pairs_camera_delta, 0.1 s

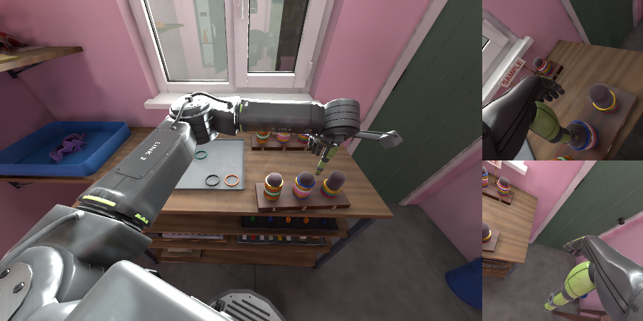R 519 3 226, 0 73 68, 39 -63 67, 96, tips 15 -12 123, 21 106 124, 4 106 125, -13 107 122, -28 104 102. L 252 5 511, 0 73 68, -45 61 -66, 74, tips 15 -2 124, 21 -91 126, 4 -92 125, -12 -92 122, -28 -91 108. Base. Head 23 43. Camera 512, 0 -73 -68

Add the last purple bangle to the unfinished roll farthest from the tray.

R: position x=+0 y=+0 z=+0 | L: position x=-55 y=-10 z=+8 rotation rx=-0.6 ry=-0.7 rz=-0.5 grip=-1 thumb thumb_x=+0 thumb_y=+0 thumb_z=+0 index index_x=+0 index_y=-1 index_z=+0 middle middle_x=+0 middle_y=+0 middle_z=+0 ring ring_x=+0 ring_y=+0 ring_z=+0 little little_x=+0 little_y=+0 little_z=+0 | base forward=+0 left=+0 turn_left=+0.0
